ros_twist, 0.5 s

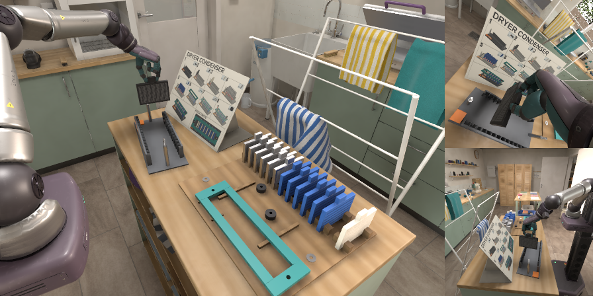R 453 529 239, 0 0 -100, 100 -5 0, 14, tips 17 26 124, 15 66 125, 6 45 63, -10 43 56, -22 42 51. Base. Camera 257 -480 639, 35 72 -59, 90 -44 0

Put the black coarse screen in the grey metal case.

twist: {linear: {x: -0.024, y: 0.056, z: 0.001}, angular: {x: -0.01, y: 0.00, z: -0.01}}
gripper: {position: 0.000}
thumb: {thumb_x: 0.000, thumb_y: 0.000, thumb_z: 0.000}
index: {index_x: 0.000, index_y: 0.000, index_z: 0.000}
middle: {middle_x: 0.000, middle_y: 0.000, middle_z: 0.000}
ring: {ring_x: 0.000, ring_y: 0.000, ring_z: 0.000}
little: {little_x: 0.000, little_y: 0.000, little_z: 0.000}
cmd_vel: {linear: {x: 0.000, y: 0.000}, angular: {z: 0.000}}
